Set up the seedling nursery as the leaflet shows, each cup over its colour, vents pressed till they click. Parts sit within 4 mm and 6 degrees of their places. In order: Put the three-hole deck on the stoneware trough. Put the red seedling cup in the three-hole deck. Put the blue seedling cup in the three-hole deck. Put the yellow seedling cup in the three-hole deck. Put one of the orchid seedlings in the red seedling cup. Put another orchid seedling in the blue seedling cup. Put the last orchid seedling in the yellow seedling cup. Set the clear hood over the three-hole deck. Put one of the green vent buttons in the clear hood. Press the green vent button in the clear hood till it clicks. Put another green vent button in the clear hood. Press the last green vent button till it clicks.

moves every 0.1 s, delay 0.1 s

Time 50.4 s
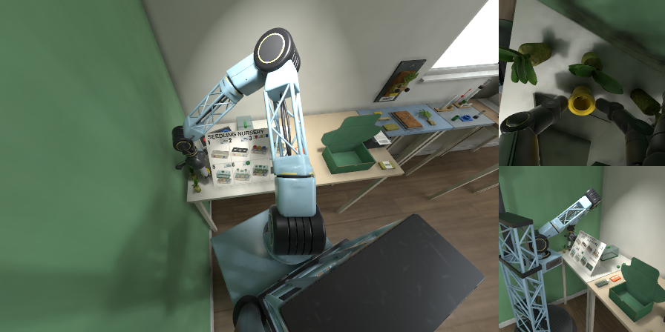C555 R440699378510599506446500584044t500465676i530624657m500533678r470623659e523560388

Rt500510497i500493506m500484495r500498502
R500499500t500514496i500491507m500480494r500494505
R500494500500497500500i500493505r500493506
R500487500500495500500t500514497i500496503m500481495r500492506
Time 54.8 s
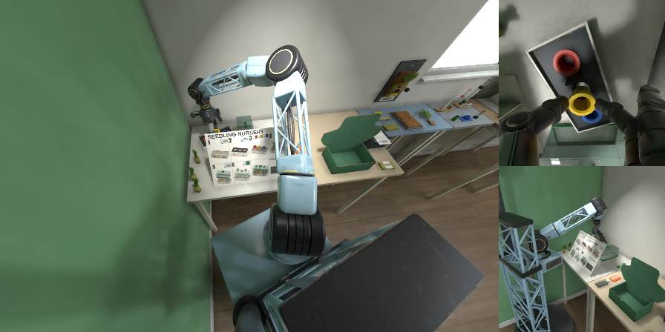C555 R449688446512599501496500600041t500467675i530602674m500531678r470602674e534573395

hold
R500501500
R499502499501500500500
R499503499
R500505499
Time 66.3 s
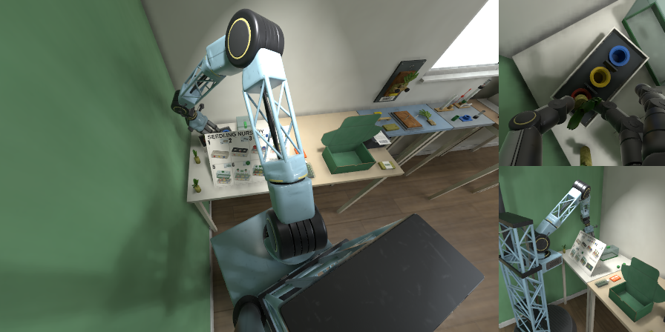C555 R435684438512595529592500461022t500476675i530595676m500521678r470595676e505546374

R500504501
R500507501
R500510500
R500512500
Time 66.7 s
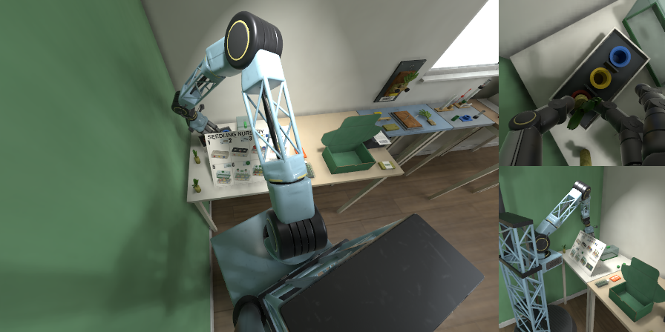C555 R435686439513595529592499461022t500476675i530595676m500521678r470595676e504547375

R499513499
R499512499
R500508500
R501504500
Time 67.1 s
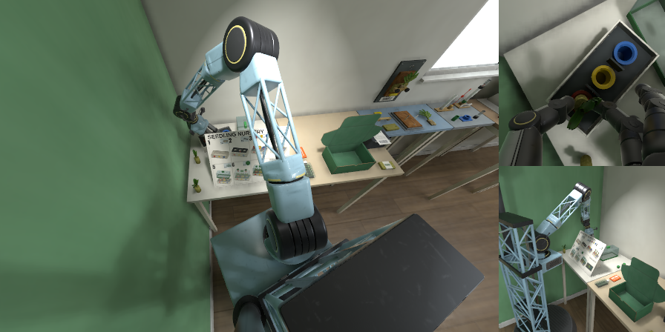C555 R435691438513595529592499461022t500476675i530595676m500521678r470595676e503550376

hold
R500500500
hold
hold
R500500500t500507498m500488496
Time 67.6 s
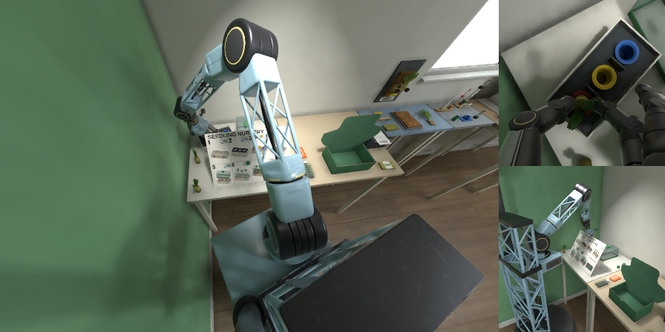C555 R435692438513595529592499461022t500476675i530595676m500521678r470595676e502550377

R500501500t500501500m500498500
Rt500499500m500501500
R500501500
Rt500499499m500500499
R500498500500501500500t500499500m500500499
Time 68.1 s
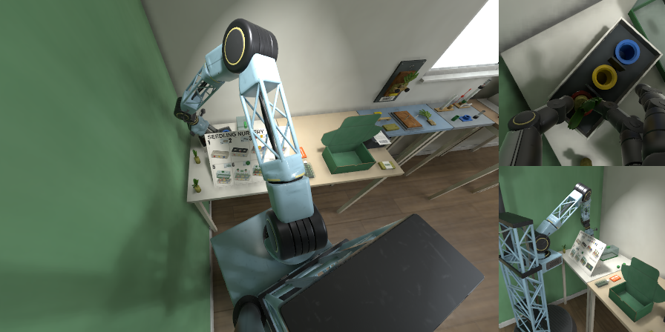C555 R435693438513595529592499461026t500475676i530595676m500523678r470595676e502551377

R500493499500502500500t500496500m500504500
R501485499500503500500t500491500i500513493m500509500r500514493
R501474499500503500500i500517491r500520489
R501463499t500495500i500520487m500505500r500522486
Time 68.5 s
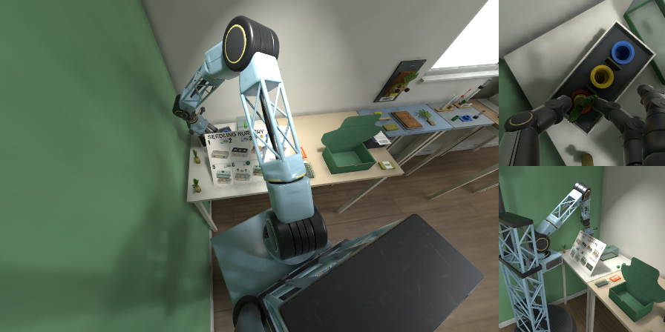C555 R435688438514595529591500458037t500469675i530602673m500529678r470602673e503549376

R500455494502497499500i500515489r500515489
R500451487503492498500i500512490r500510492
R500458478505488498500i500508494r500506495
R500470471507485498500i500505496r500504497
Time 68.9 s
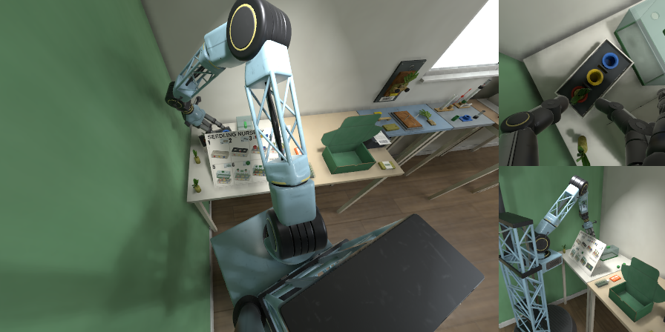C555 R435669435513593533593500464043t500466675i530621660m500532678r470622660e508538367

R497484468508483498500
R494494468508482498500
R492503470508482498500i500503497
R492507471509483499500
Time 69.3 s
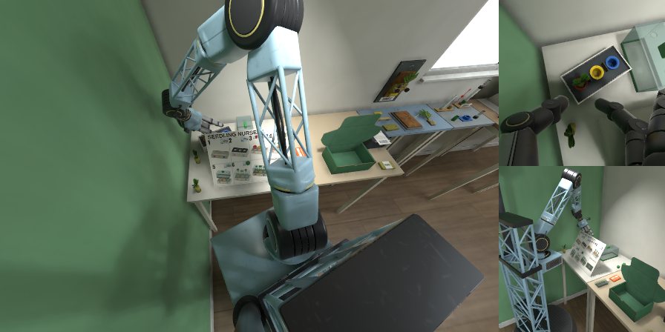C555 R433663422505588547599500490043t500466675i530621660m500532678r470625657e509526354

R490511470509483500500
R489515470508483501500
R489518472508484501500
R490519474507485502500
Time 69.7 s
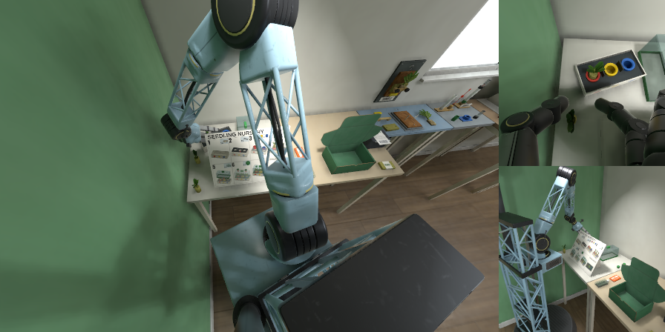C555 R429668409491582557599500515043t500466675i530622659m500532678r470625657e505522346

R491521479506488502500
R495522486504492502500
R497520493502495501500
R499513498
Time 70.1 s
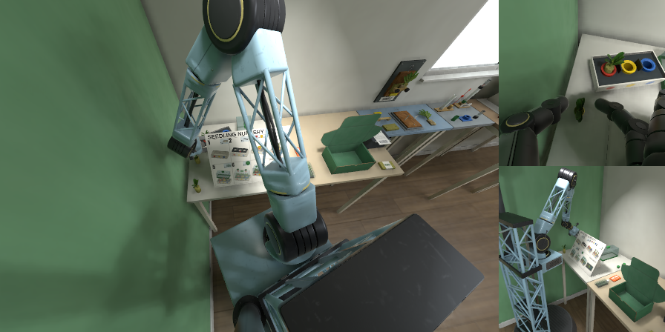C555 R425677401480577561595500531043t500466675i530622659m500532678r470625657e500525349

R500507499
hold
hold
hold
R500504500t500502500i500503498m500498500
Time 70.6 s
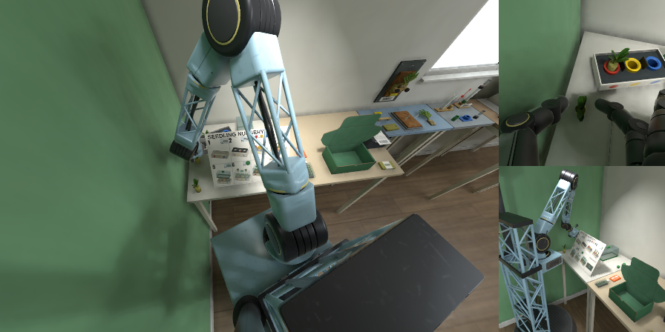C555 R425680401480576561595500532043t500466675i530622659m500532678r470625657e499528352

R501510500t500503500i500502498m500495499
R501517499t500500501i500502498m500499500
R501522499t500502500i500501499m500496499
R501525499t500500501m500501500
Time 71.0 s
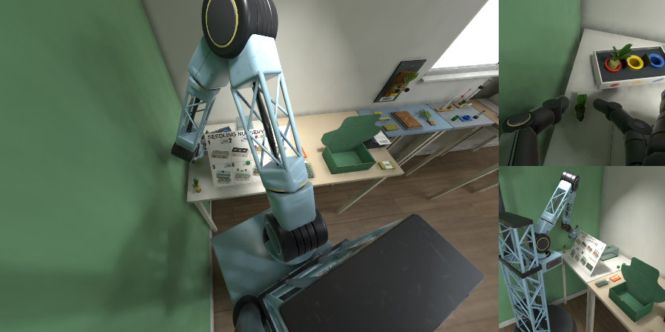C555 R425684401480577561595500532038t500468676i530624658m500529678r470625657e497531355

R501526500
R500523500m500502501
R500519500
R500513499t500500499
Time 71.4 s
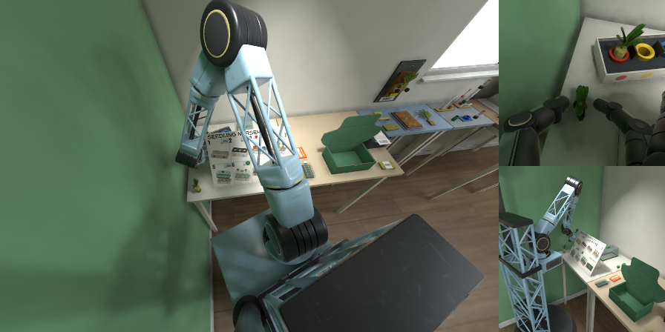C555 R425695400480577561595500532039t500468676i530624657m500530678r470625657e493539363

R500508500
R500503500
hold
hold
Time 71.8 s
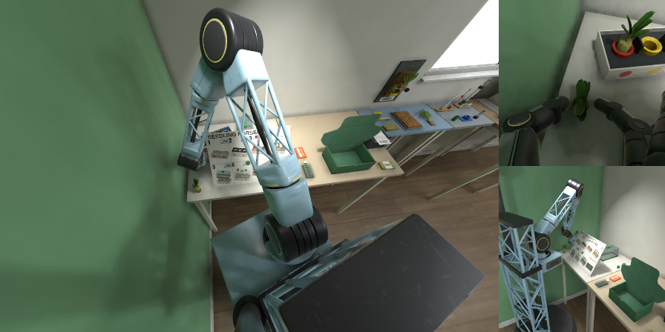C555 R425699400480576561595500532039t500468676i530624657m500531678r470625657e492543366

hold
Rt500501501m500498500
Rt500504501m500494500
Rt500508500m500491500
Rm500495500
Rt500506500m500495500
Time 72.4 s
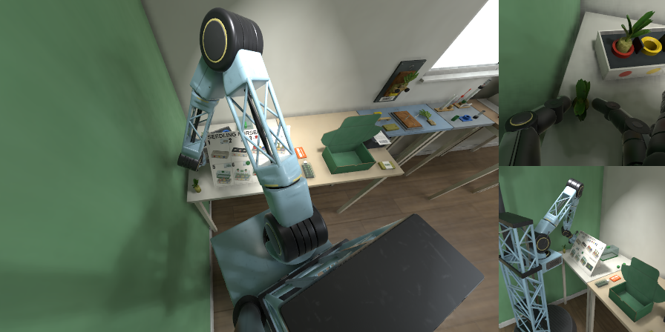C555 R425699400480576561595500532031t500471676i530624657m500525678r470625657e492543366

Rt500505500m500495500
Rt500502499m500494498
Rt500507497i500494505m500487495r500497503
Rt500512495i500493506m500480491r500493506
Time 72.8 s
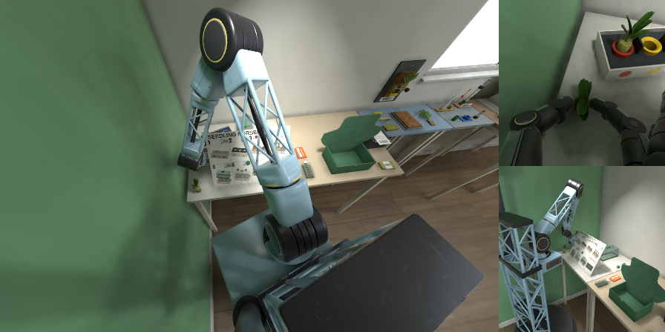C555 R425699400480576561595500532024t500475676i530624657m500523679r470625657e492543366

Rt500513495i500492506m500480492r500491507
R500499500t500514495i500492506r500492506
R500494500i500492506r500492506
R500487500i500492505r500492505
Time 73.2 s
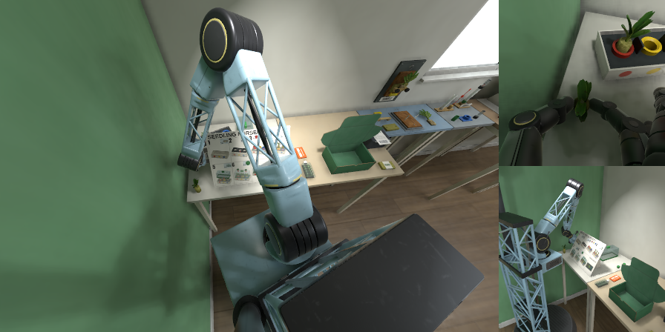C555 R425699400480576561595500532022t500476676i530615664m500521677r470615665e492543365

R500475501i500492505r500492505
R500464503i500492505r500492505
R499454506i500492505r500492505
R498449510i500492504r500492504
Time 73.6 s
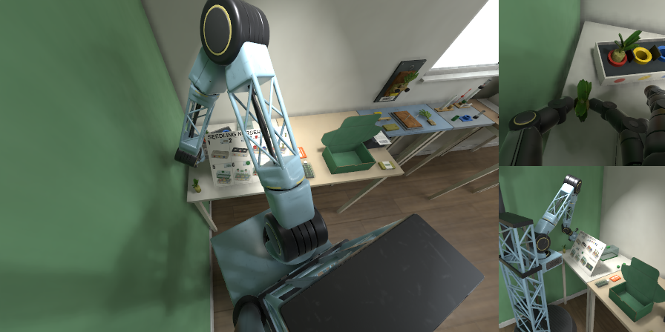C555 R425689401480576561595500532022t500476676i530605671m500521677r470606671e495534358

R497448516e521469465
R498450522i500496502r500497501
R501454528499502500500i500496501r500496502
R505457531500505500500
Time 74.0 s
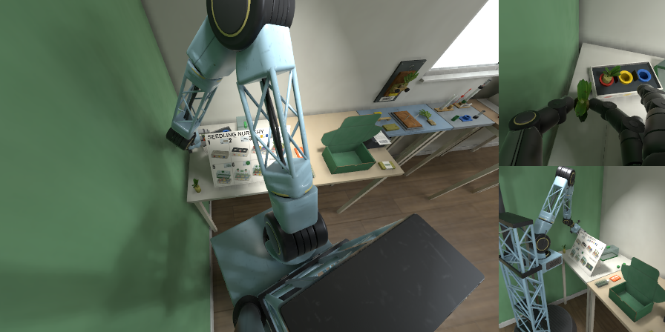C555 R424667407480576561595500532022t500476675i530597675m500521677r470598675e504521343

R512465532500511500500
R518474532500516500500
R522484527500518500500
R524492522500518499500
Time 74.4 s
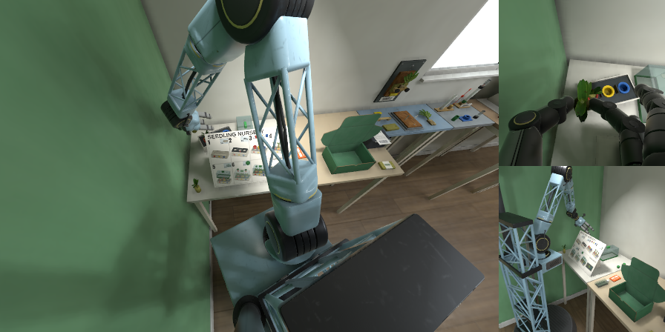C555 R429651421489577563599500517022t500476676i530594676m500521677r470595677e508516337

R525497518500519499500
R524501516501519500500
R524505514501519500500
R523506513500519499500
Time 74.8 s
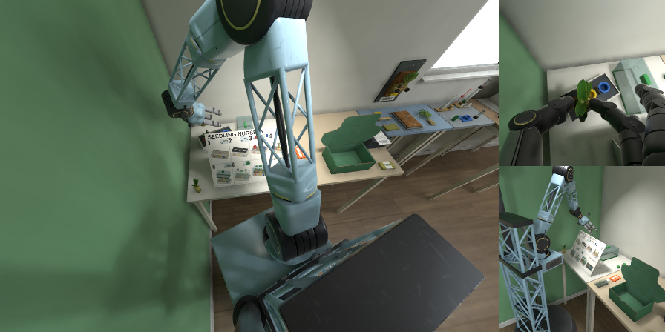C555 R440650429506577564599500490022t500476675i530594676m500521677r470594677e508518339

R523508514500519499500
R522510514500519500500
R521513514500519500500
R519514515500519499500
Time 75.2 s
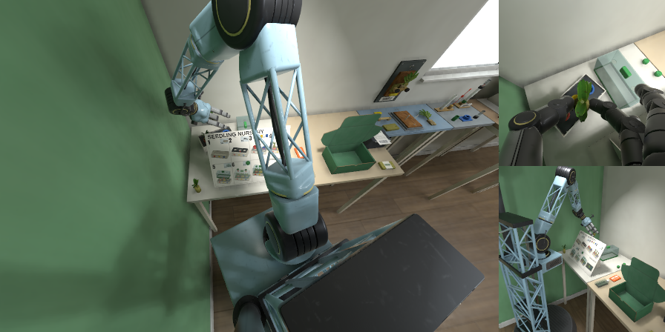C555 R450653435524577559593500462022t500476675i530594676m500521677r470594677e505522346

R517516516501519499500
R515519517501519499500
R514523519500519500500
R511526520500518500500
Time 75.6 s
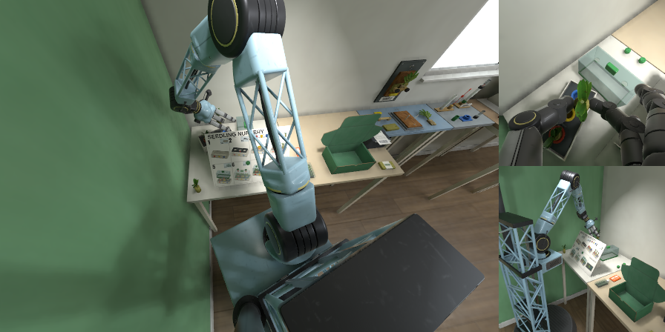C555 R458660442540577550578500437022t500476676i530594676m500521677r470594677e500530355

R509532521500517500500
R505537521500516500500
R503537517501511500500
R502532510501505499500
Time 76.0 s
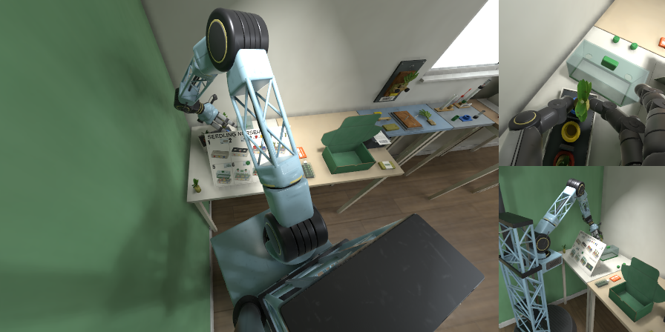C555 R463674451552577537559500419022t500476676i530594676m500521677r470594677e494544368

R501522504
R500514501500500500500
R500506500
hold
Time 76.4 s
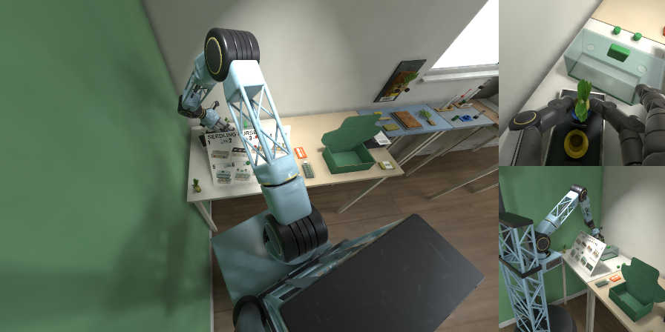C555 R463684453554576535555500416022t500476676i530594676m500521677r470594677e490553373

hold
R499500499
R499502499
R499504499
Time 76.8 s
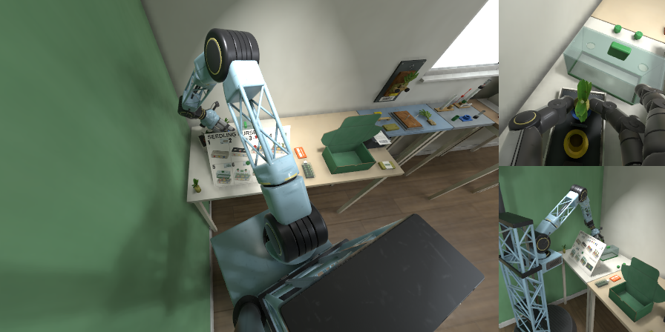C555 R463685453554577535555500416022t500476676i530594676m500521677r470594677e490553373

R500506500
R500508500
R500511500
R500512500
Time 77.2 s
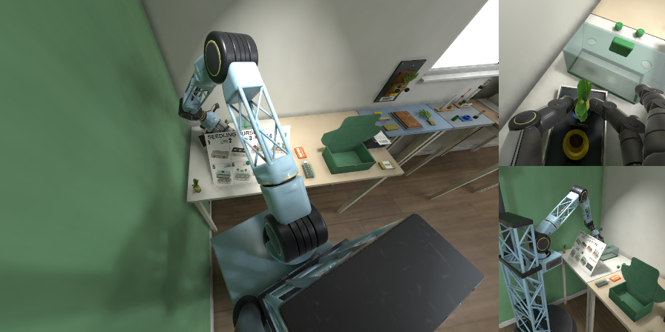C555 R463688453554577535555500416022t500476676i530594676m500521677r470594677e489554374

R500512500
R500509499
R500505499
hold
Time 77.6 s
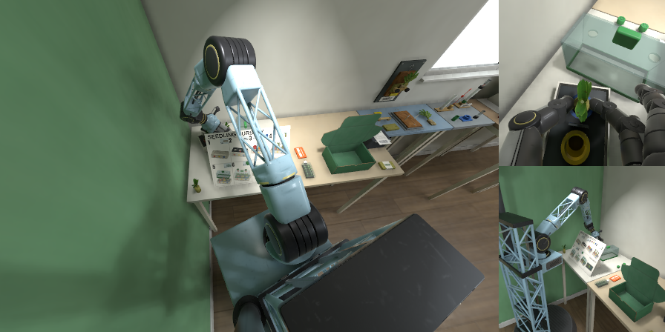C555 R463692453554576535555500416022t500476676i530594676m500521677r470594677e488557376

R500500500499499501500
hold
R501500500500500500500
R500500500
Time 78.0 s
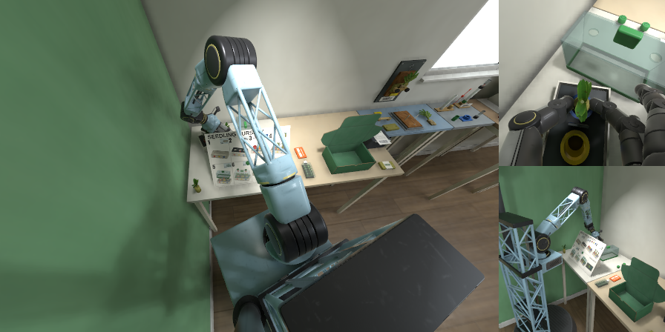C555 R463693453553577535556499417022t500476676i530594676m500521677r470594677e489557376

Rt500510496m500486495
Rt500504499m500495499
R500501500t500499500m500501500
hold
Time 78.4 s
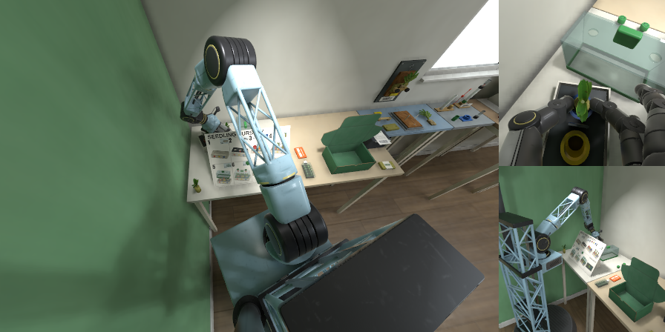C555 R463693453553577535555499417023t500475676i530594676m500522678r470594677e488557376

R500501500t500499500
Rt500499500m500500499
R500498500t500497500i500504498m500503500r500504498
R500493500t500492500i500512494m500508500r500513493
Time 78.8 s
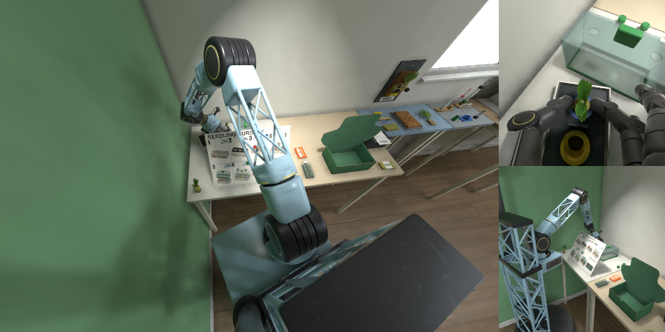C555 R463693453553577535555499417027t500474676i530594676m500523678r470595677e488557376

R500486500t500493500i500516492r500517491
R500475500t500496500i500519489m500504500r500518489
R501464499i500514491r500514490
R501455499i500512491r500510492
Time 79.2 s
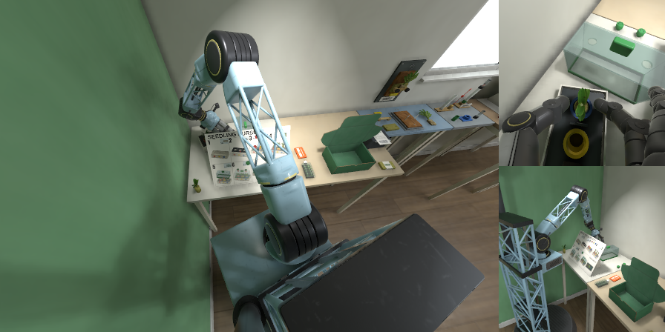C555 R463685453553577535555500417040t500467676i530613666m500530678r470614666e490554374

R500450498i500509493r500508493
R499448495499500501500
R499448492499499501500r500503497
R499449486498498502500
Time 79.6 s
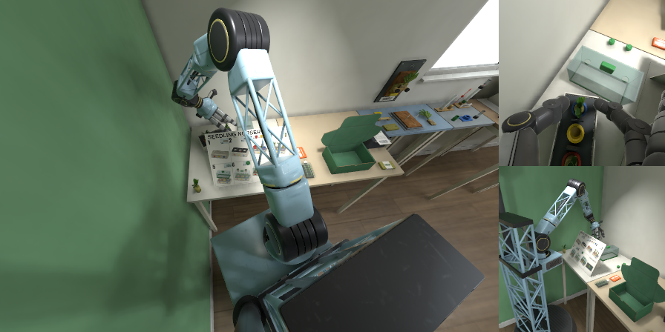C555 R462663451552578535556500417040t500467676i530624657m500530678r470623658e496542367

R497451481497496503500r500501499
R498453476497496504500
R498456471496495505500
R498460466495494506500
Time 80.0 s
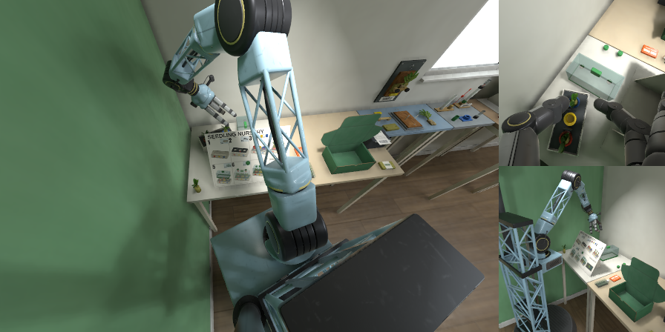C555 R461643442546581535561500421040t500467676i530625657m500530678r470624657e503529355

R499464462494494506500
R500469458493493506500
R499474455492492507500
R500478452492492507500
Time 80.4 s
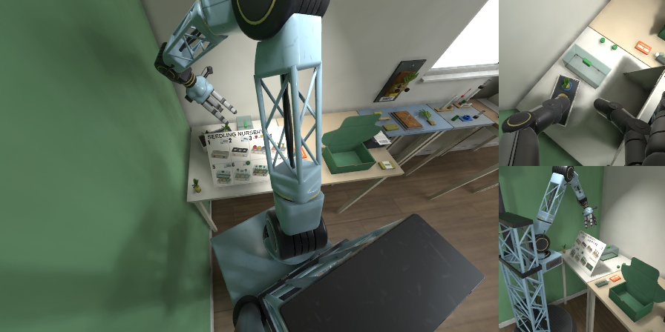C555 R460628425534588533569500428040t500467676i530625657m500530678r470624657e514516338

R501483450492492507500
R500489449491491507500
R498493449490491507500
R495499449489491507500
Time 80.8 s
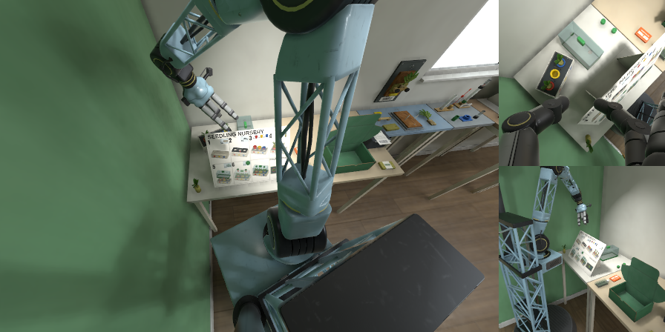C555 R460621404521594527578500438040t500467676i530625657m500530678r470624657e522506318

R493504452490491507500
R494506465492494505500
R496505480494497503500
R496505489496497502500
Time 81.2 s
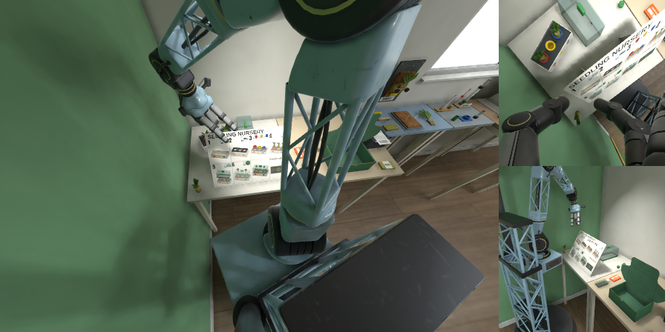C555 R457622386511598518584500446040t500467676i530625657m500530678r470624657e525503304

R496505489497498501500
R496504488497498501500
R496505489497498502500e503500501
R497505489497498502500e506500503
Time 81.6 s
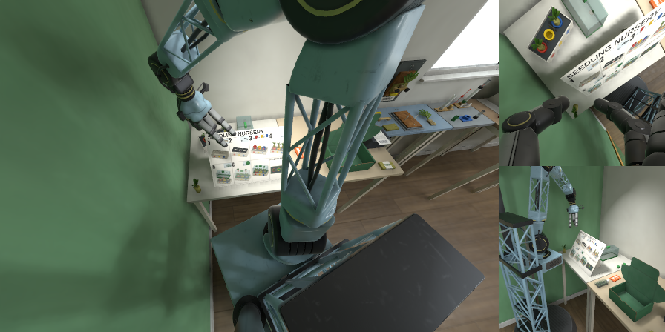C555 R455624381509599514586500450040t500467676i530625657m500530678r470624657e525502302

R496506487497497502500e508500506
R490513479495495502500e509502513
R484521471494494503500e509504521
R480529468493494504500e506507530
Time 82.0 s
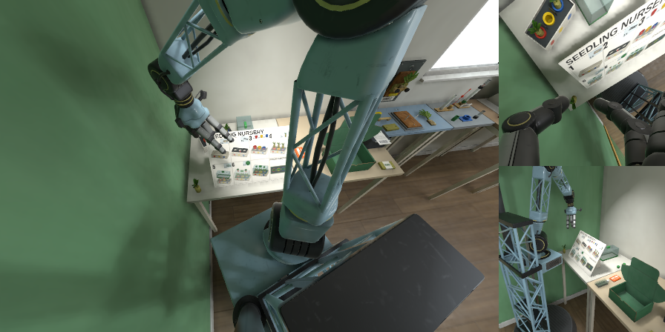C555 R452629373505599509589500455040t500467676i530625657m500530678r470624657e528503305

R477533470493494504500
R477538475493494503500
R477542479494495502500
R479545483496497502500
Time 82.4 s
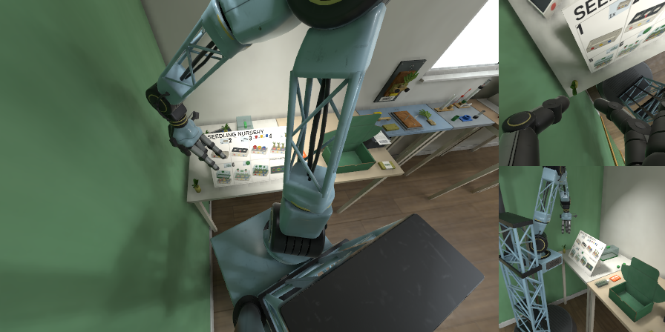C555 R442644361501600500593499462040t500467676i530625657m500530678r470624657e529507321

R482547485497497502500
R486547489498498502500
R490547493499499501500
R493543495
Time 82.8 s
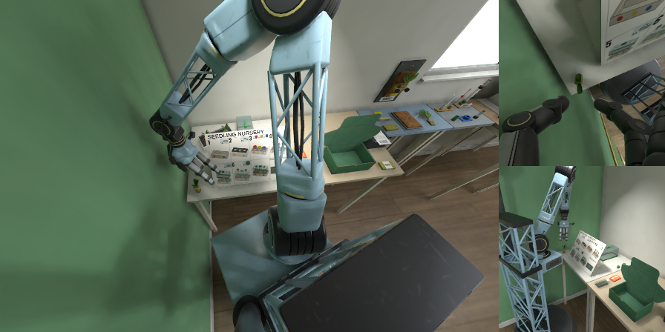C555 R435665355499600495594499466040t500467676i530624657m500530678r470624657e520516340

R496535497500500501500
R499524499
R501515501
R500507500
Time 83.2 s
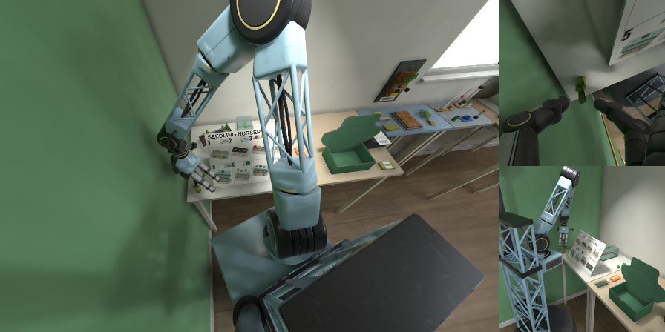C555 R433678354498600495594500466040t500467676i530624657m500530678r470624657e512523350

R500502500
hold
hold
R500504500t500501500
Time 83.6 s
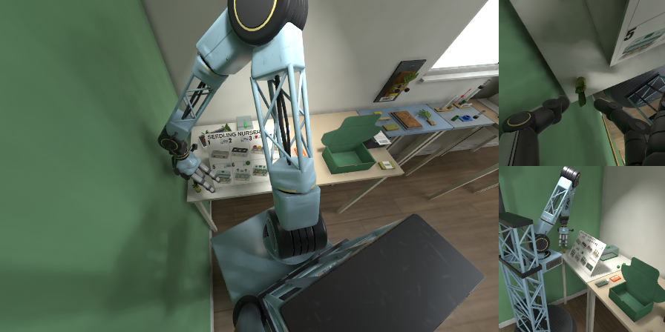C555 R433680354498600495594500466040t500467676i530624657m500530678r470624657e511524351

R500509500
R500516501
R500522501
R500525500e482511508
